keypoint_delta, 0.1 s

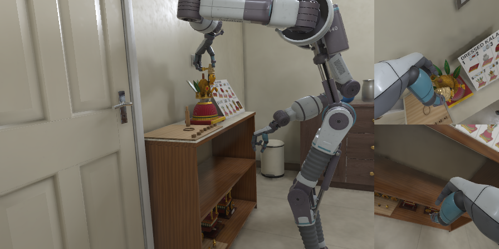R 442 498 1826, -17 98 -9, -79 -8 61, 15, tips 21 33 153, 23 82 155, 9 54 93. L 128 -61 1817, 16 98 -9, 82 -18 -54, 67, tips 21 -13 153, 30 -101 154, 6 -101 154. Base. Camera 1119, -1 16 99, 100 6 0

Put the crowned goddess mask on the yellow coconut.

R500500500504500497496500503t500501499i500500499m500500500 L499503501488503508513497491t500488499i500508499m500505499 B500500500
